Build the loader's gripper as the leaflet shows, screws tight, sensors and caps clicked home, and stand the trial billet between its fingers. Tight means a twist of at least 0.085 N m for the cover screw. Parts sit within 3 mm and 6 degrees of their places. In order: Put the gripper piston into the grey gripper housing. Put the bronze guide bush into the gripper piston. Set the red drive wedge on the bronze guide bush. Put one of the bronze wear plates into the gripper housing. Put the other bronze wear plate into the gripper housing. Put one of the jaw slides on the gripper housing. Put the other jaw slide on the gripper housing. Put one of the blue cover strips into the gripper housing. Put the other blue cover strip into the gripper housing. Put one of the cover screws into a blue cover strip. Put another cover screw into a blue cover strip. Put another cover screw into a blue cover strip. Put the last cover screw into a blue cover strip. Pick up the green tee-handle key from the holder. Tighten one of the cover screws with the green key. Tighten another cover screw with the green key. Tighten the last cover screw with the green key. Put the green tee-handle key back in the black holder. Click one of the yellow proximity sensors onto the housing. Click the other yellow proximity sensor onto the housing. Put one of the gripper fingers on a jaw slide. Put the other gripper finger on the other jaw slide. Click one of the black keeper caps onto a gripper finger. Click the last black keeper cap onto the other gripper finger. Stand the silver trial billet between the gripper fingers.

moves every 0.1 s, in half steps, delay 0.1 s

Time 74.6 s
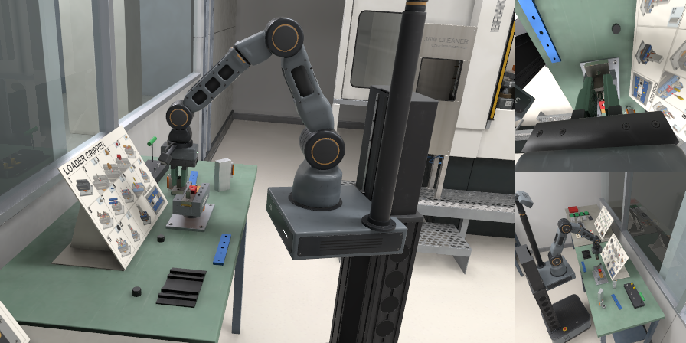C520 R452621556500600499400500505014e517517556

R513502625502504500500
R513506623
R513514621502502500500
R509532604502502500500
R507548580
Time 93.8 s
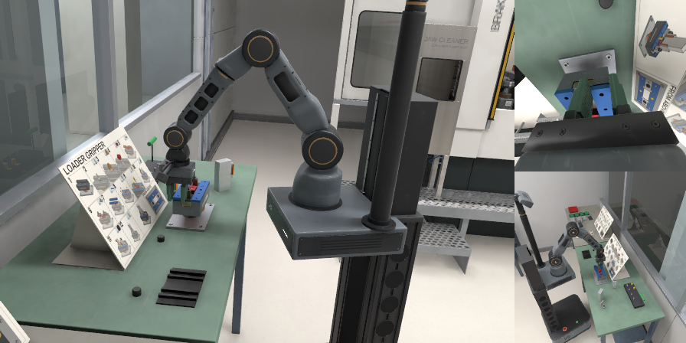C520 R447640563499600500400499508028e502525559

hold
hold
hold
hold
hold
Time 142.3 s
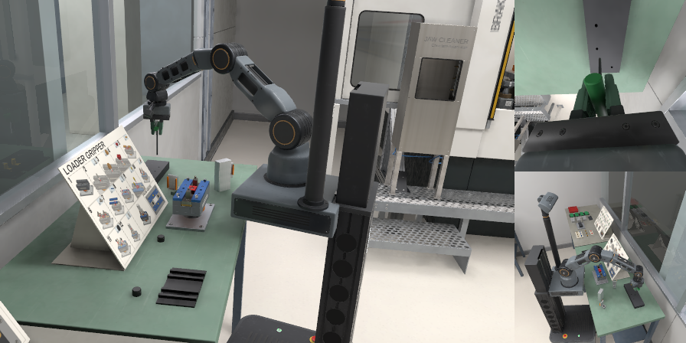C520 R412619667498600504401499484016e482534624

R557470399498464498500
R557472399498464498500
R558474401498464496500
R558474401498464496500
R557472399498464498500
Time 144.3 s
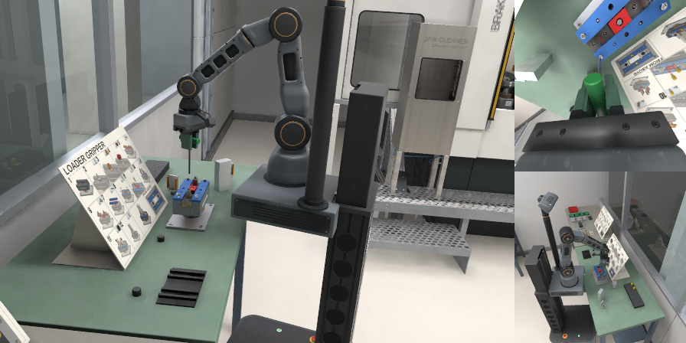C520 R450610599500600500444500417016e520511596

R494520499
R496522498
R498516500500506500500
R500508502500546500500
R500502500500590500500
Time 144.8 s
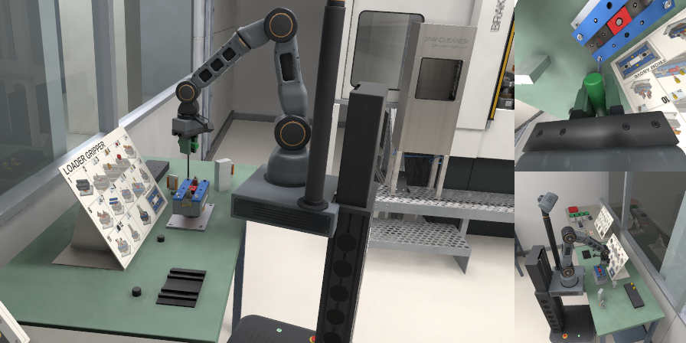C520 R449614599500600500440500420016e516511596

R500500500500610500500
R500500500500612500500
R498500500500612498500
R500500500500612498500
R500500500500612500500
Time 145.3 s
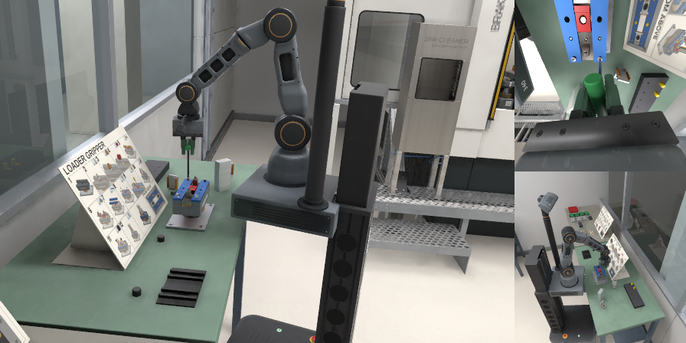C520 R449614599501600500401501510016e515511596

R500500500500612500500
R500500500500612500500
R500500502498614500500
R500500502498614500500
R500500500500614500500
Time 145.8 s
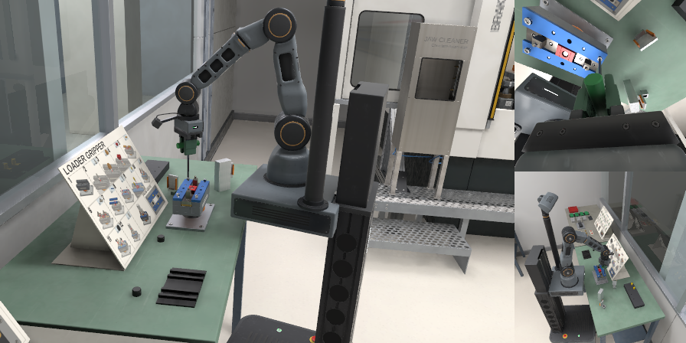C520 R449615599500600500460500592016e515511596

R500500500500612500500
R498500500500612500500
R498500500500614500500
R498500500500612500500
R500500502500612502500
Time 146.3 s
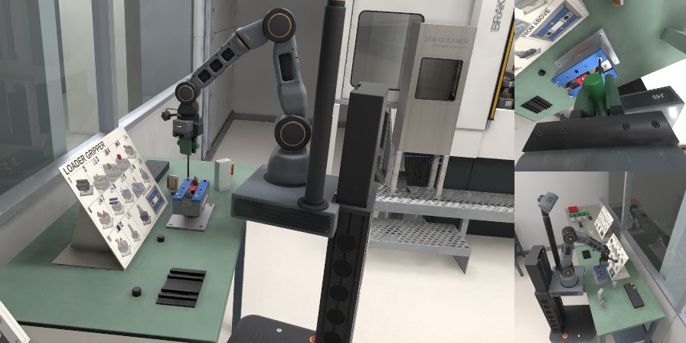C520 R449615599501600500561499579016e515511596

R500500502500614502500
R500500502500614502500
R498500500502612500500
R500500500502612500500
R500500500502612500500
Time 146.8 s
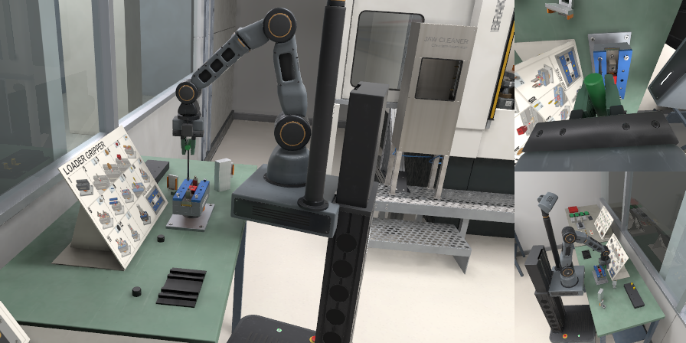C520 R449615599501600499599499485016e515511596

R502500500502614502500
R500500500502612500500
R500500502500612500500
R500498502500604500500
R500490500502558500500
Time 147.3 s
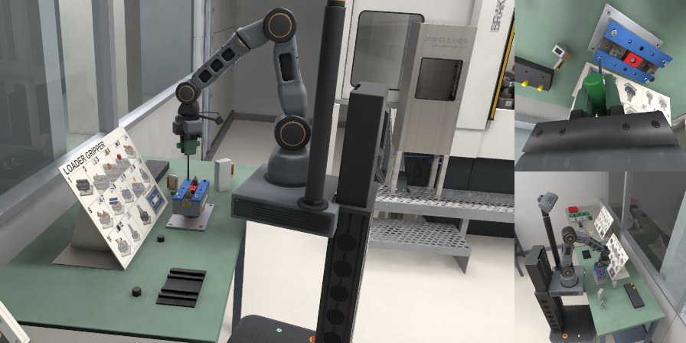C520 R450615599500600499536499407016e516511596

R500482500502500500500
R500486500502444500500
R500498502500404500500
R500502500500386500500
R500502500500384500500
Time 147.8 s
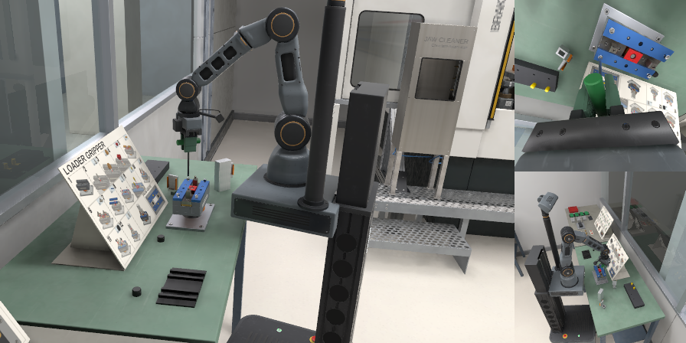C520 R449613599500600500565500424016e517511596

R500500500500384500500
R498500502498384500500
R498500502498384500500
R500500500500382500500
R500498500500382500500
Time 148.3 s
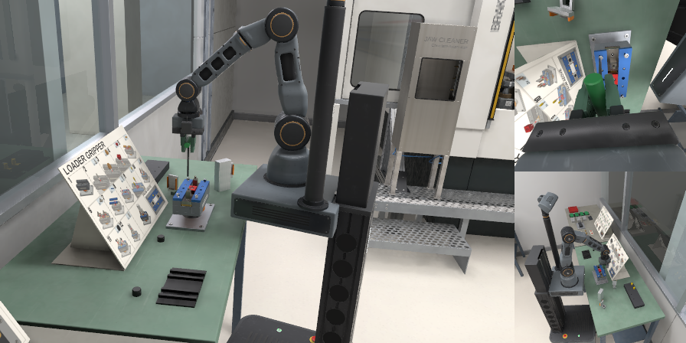C520 R449613600500600500597500523016e517511596

R500498500500384500500
R498500500500382500500
R498500498500382500500
R500500498500382500500
R500500500500384500500
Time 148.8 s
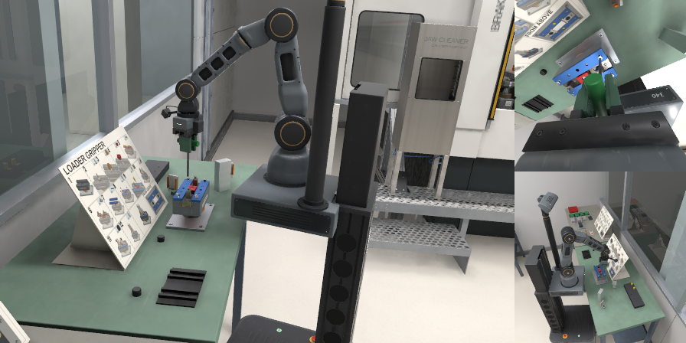C520 R449613599500600500523500597016e517511596

R500500500500384500500
R500500498500384500500
R500500498500384500500
R502500500500382500500
R502500500500382500500
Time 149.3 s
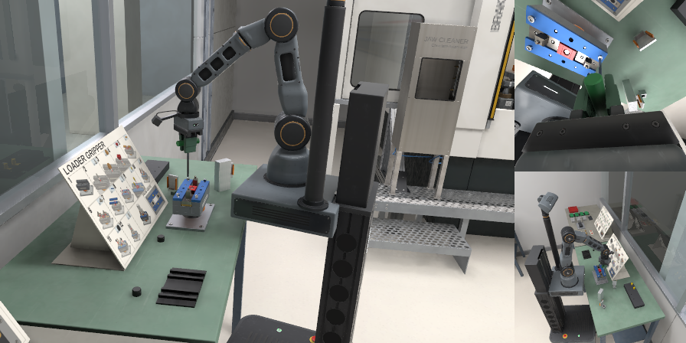C520 R449613599500600500424500565016e517511596

R500498500500384500500
R500498500500382500500
R502500500500382500500
R502500500500384500500
R500500502498392500500
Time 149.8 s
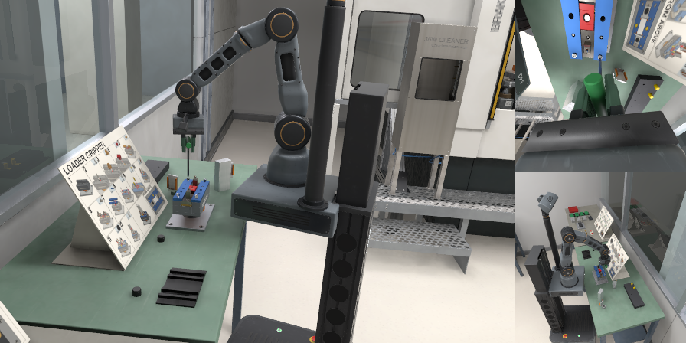C520 R450613599500600500408501461016e517511596

R500500502498432500500
R500500500500476500500
hold
hold
R500508500500500500500
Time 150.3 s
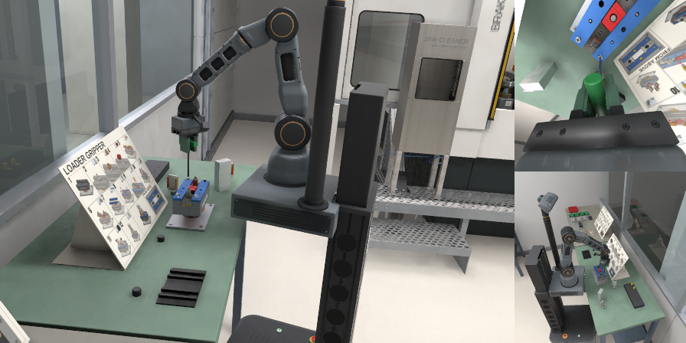C520 R449613599500600500432500427016e517511596

R502514500500508500500
R500510500500548500500
R500504500500594500500
R500500500500616500500
R500500500500618500500
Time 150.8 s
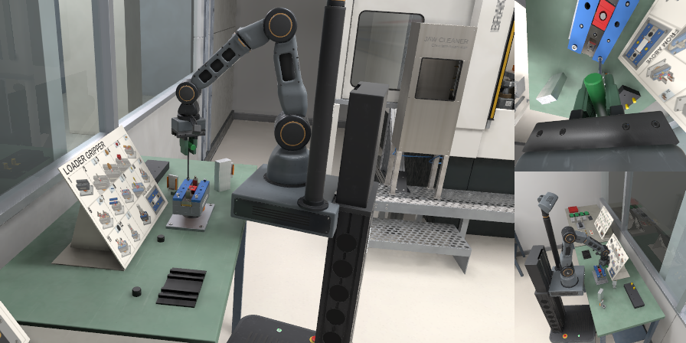C520 R449615599500600500406500467016e516511596

R500500500500618500500
R498500500500618498500
R498500500500616498500
R500500500500618500500
R500500502500620500500
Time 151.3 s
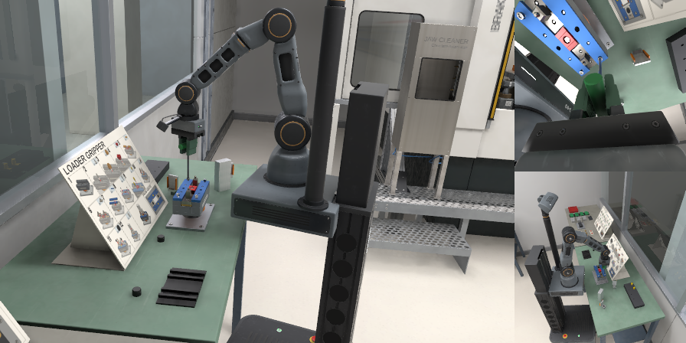C520 R449615599501600500428500569016e515511596

R500500500500620500500
R500500502500618500500
R500500502500618500500
R500500502500620500500
R500500502500618500500
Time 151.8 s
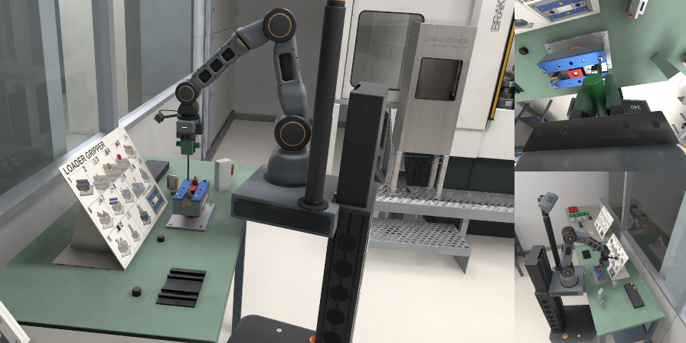C520 R449615599501600500531500595016e515511596

R500500500502618500500
R500500500502620500500
R500500502500620500500
R502500502500618502500
R502500500502618502500
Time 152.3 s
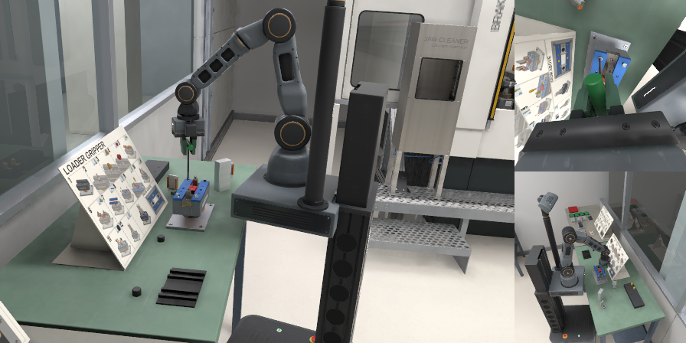C520 R449615599501600499599499513016e516511596

R502500500502618500500
R502500502500618500500
R502500502500620500500
R500500500502620498500
R500500500502608498500
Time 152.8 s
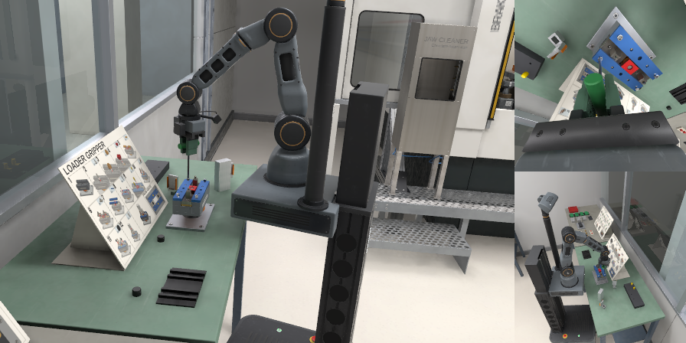C520 R450615599500600499556500417016e516511596

R502490500502560500500
R502482502500502500500
R502488502500444500500
R498498502500404500500
R498502500500386500500
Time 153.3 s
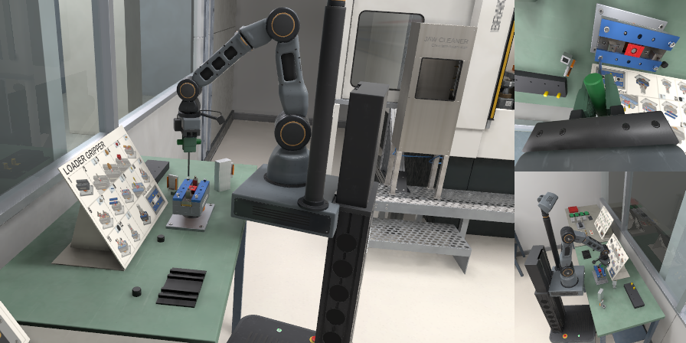C520 R450613599500600500548500412016e517511596

R500500500500384500500
R500500500500384500500
R498500500500384500500
R498500500500384500500
R498500500500382500500
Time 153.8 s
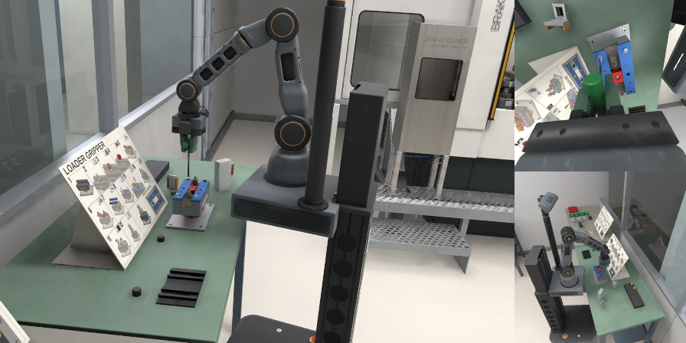C520 R450613599500600500600500502016e517511596

R500500500500382500500
R500500500500384500500
R500500500500384500500
R498500498500382498500
R498500498500384498500
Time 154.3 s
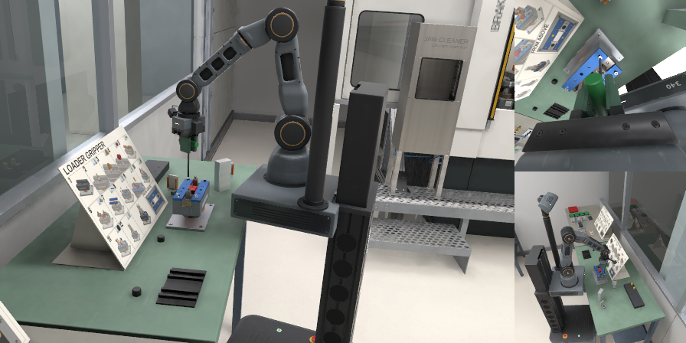C520 R449613599500600500543500590016e517511596

R500500500500384500500
R500498500500382500500
R500498498500384500500
R500500498500382500500
R502500500500382500500
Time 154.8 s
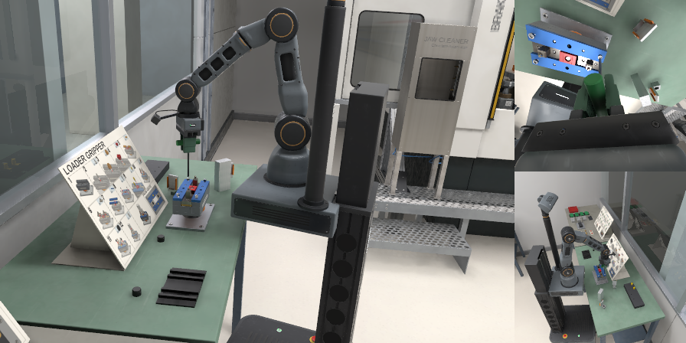C520 R449613599501600500440500580016e517511596

R502500500500384500500
R502500502498384500500
R502500502498382500500
R502500500500382500500
R500500500500384500500
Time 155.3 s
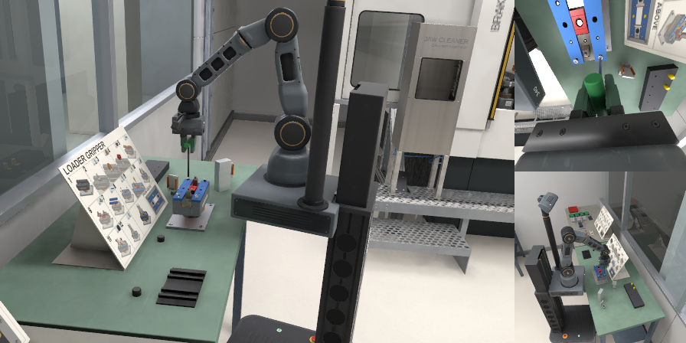C520 R450613599500600500402500482016e517511596

R500500500500392500500
R500498500500432500500
hold
R500500500500496500500
hold
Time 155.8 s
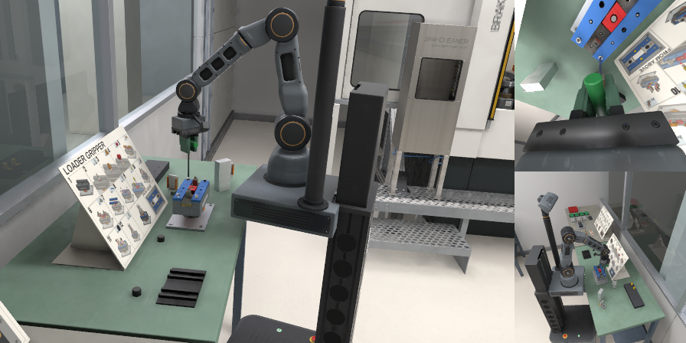C520 R450613599501600500432501427016e517511596

hold
R500506500
R498514500500508500500
R498512500500550500500
R498504500500594500500
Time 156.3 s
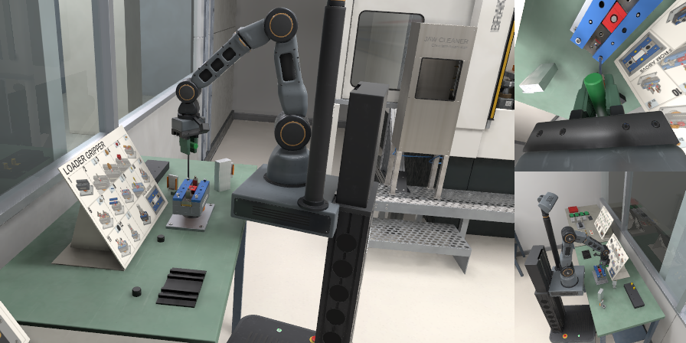C520 R449615599501600500427501432016e515511596

R500500500500614500500
R500500500500618500500
R500500500500618500500
R500500500500618500500
R500500500500618500500
